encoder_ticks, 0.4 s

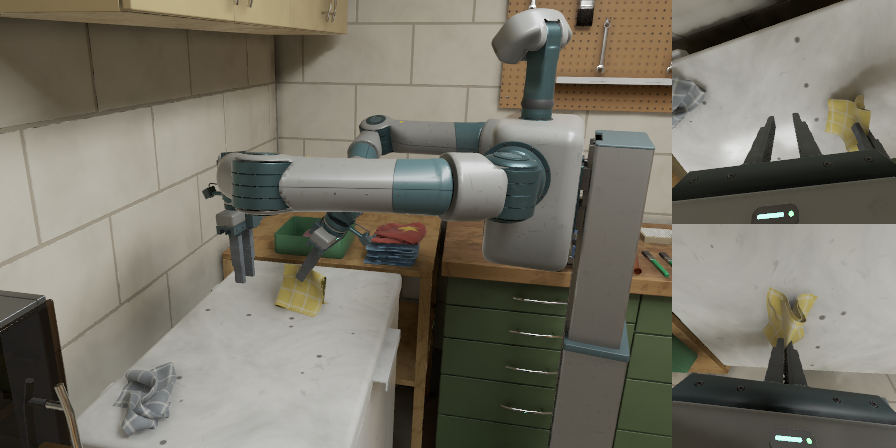R joints 91 10 -110 113 -128 81 -69, 594 34 90, 53 -1 -85, 0 100 -1, 3. L joints 94 35 -99 89 -85 84 56, 656 211 148, -5 0 -100, 5 -100 0, 33. Torso joints 765. Base. Camera -35 1243 665, 38 -87 -30, -91 -40 1
3081,2158,793,3329,586,2974,1267,3,3115,2449,917,3063,1086,3008,2689,33,765,0,0,2048

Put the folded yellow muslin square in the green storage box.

3116,2175,816,3341,631,2977,1240,0,3129,2565,903,3089,1070,3001,2613,37,765,0,0,2048
